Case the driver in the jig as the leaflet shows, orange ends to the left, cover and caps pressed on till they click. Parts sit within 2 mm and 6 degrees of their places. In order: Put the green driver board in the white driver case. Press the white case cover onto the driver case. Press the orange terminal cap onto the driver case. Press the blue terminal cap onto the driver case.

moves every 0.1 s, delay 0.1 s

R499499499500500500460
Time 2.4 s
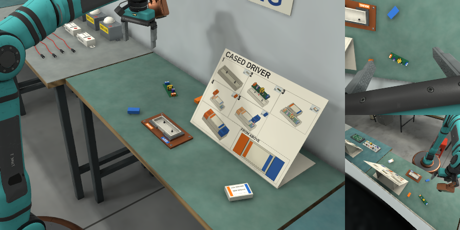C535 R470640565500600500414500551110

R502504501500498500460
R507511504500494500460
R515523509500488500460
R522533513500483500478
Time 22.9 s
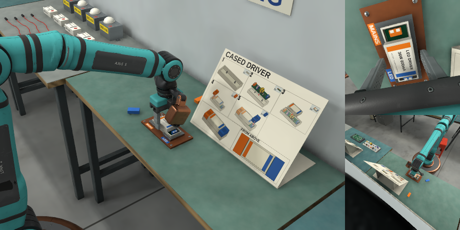C535 R495697516500600500581500559066

R499492500
R499482501
R501474510497499497500
R505471522492498494500
R509476538488496491500
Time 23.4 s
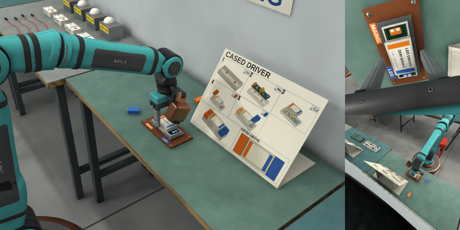C535 R495692518501600499581500559066

R513485551484495488500
R517494559483494486500
R520499563482494485500
R525501562482493484500
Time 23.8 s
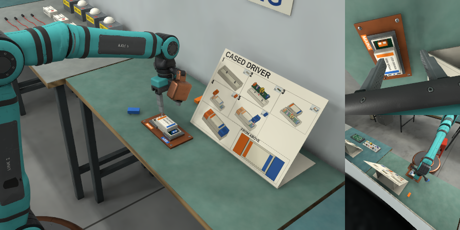C535 R500687533514597482578500563066

R531501560482493484500
R538501556486494486500
R545502552490496490500
R546503544
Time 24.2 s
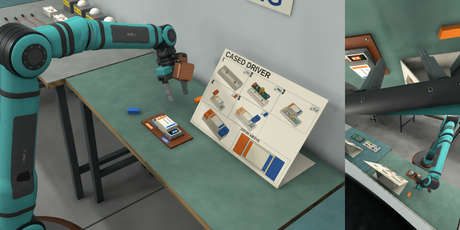C535 R510688552531589467573500568066

R543504536
R535503527
R526501519500500499500
R516500511
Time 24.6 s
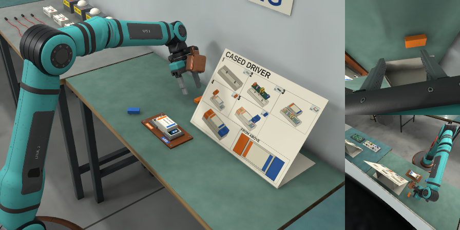C535 R523689564534587464572501569066

hold
R503499502
hold
hold
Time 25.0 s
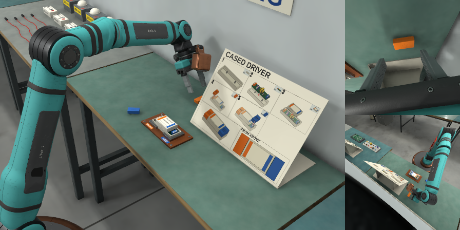C535 R526690566534587464572500569066

hold
R503502499500502500500
R507506498500505500500
R507515497500508500500
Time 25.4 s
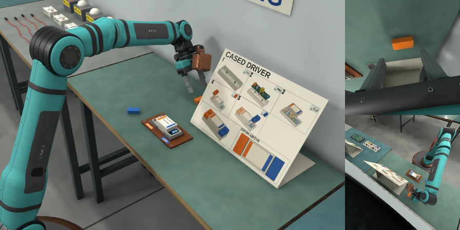C535 R528690566534587463574500568066

R505522497500509499500
R501524498500507499500
R500522499500505500500
R499516500
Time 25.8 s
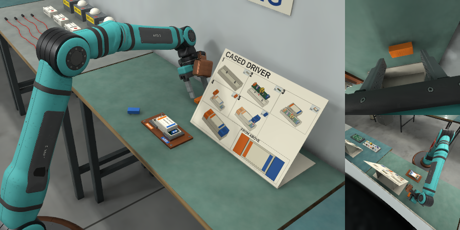C535 R529698565531587461579500562066

R499510500500501500500
R499505500
hold
hold
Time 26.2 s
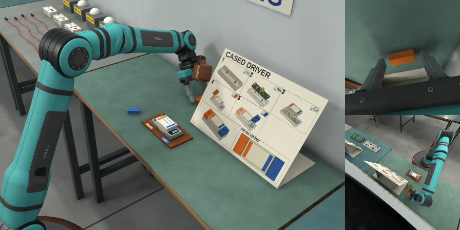C535 R529701565530587460579500561066

hold
hold
R499499499500500500460
R499499499500500500460
R499499499500500500460
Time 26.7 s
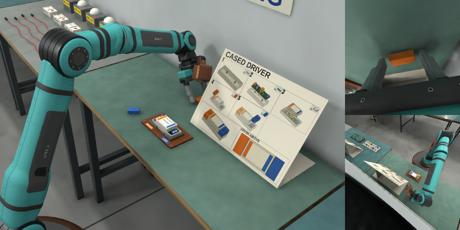C535 R529701565530587460579500561045

R499498500500500500490
R499493500500500500490
R499485500500500500490
R495474496
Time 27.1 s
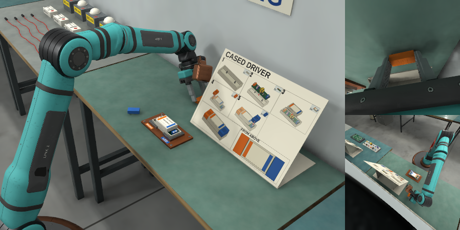C535 R529700565530587460579500561045

R488465489
R477465479
R465472469500501500500
R457481462
